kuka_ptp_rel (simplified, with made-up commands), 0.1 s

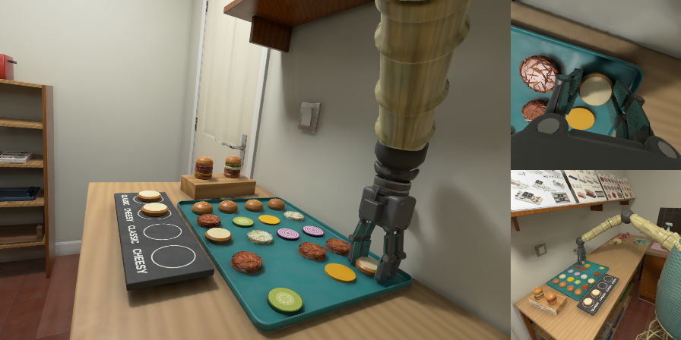R joints 114 25 35 74 -51 -59 30, 911 -259 26, 0 0 -100, -6 -100 0, 54. Torso joints 672. Base. Camera 415 -539 285, 54 81 -21, 84 -53 14

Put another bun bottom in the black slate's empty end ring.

PTP_REL {A1 0.92, A2 0.20, A3 -0.02, A4 0.75, A5 0.05, A6 -0.39, A7 0.30}
GRIP(51.1)
